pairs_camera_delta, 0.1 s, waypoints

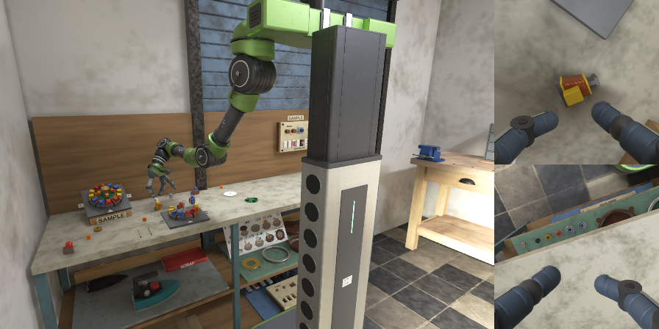R 537 -22 1453, 0 97 23, -96 7 -26, 66, tips 0 -21 146, 12 104 128, -12 21 147. L -436 143 1292, 0 99 13, -52 11 -84, 66, tips 0 20 145, 12 -104 128, -12 -21 146. Base. Camera 519, -1 -97 -23

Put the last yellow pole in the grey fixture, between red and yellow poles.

R: position x=+0 y=+1 z=+0 rotation rx=-0.1 ry=-0.4 rz=+0.0 grip=-1 thumb thumb_x=+0 thumb_y=+0 thumb_z=+0 index index_x=+0 index_y=+0 index_z=+0 middle middle_x=+0 middle_y=+0 middle_z=+0 | L: position x=-1 y=+21 z=+5 rotation rx=+0.4 ry=+0.3 rz=-0.1 grip=-1 thumb thumb_x=+0 thumb_y=-1 thumb_z=+0 index index_x=+0 index_y=+1 index_z=+1 middle middle_x=+0 middle_y=+0 middle_z=+0 | base forward=+0 left=+0 turn_left=+0.0
